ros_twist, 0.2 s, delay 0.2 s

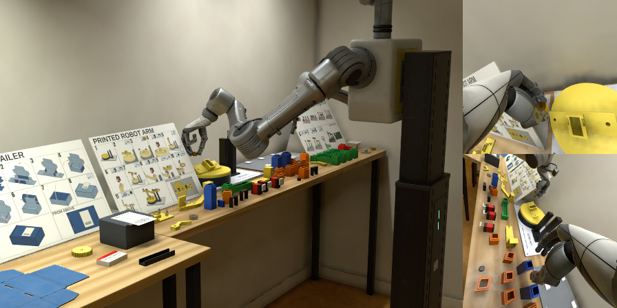R 527 -157 192, 0 0 -100, 67 75 0, 43, tips 14 21 134, 26 80 135, 7 80 135, -11 43 71. L 701 243 149, -1 -1 -100, -87 -49 1, 16, tips 16 -34 134, 27 -65 135, 7 -66 135, -11 -47 60. Base. Camera -759 2057 604, 57 -80 -20, -82 -58 0

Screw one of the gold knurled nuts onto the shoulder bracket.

right_twist: {linear: {x: 0.000, y: 0.000, z: 0.000}, angular: {x: 0.00, y: 0.00, z: 0.00}}
right_gripper: {position: 0.043}
right_thumb: {thumb_x: 0.000, thumb_y: 0.000, thumb_z: 0.000}
right_index: {index_x: 0.000, index_y: 0.000, index_z: 0.000}
right_middle: {middle_x: 0.000, middle_y: 0.000, middle_z: 0.000}
right_ring: {ring_x: 0.000, ring_y: 0.000, ring_z: 0.000}
left_twist: {linear: {x: 0.000, y: -0.001, z: -0.057}, angular: {x: 0.00, y: 0.00, z: 0.00}}
left_gripper: {position: 0.001}
left_thumb: {thumb_x: -0.003, thumb_y: 0.018, thumb_z: 0.010}
left_index: {index_x: 0.000, index_y: -0.006, index_z: 0.004}
left_middle: {middle_x: 0.000, middle_y: 0.000, middle_z: 0.000}
left_ring: {ring_x: 0.000, ring_y: 0.000, ring_z: 0.000}
cmd_vel: {linear: {x: 0.000, y: 0.000}, angular: {z: 0.00}}
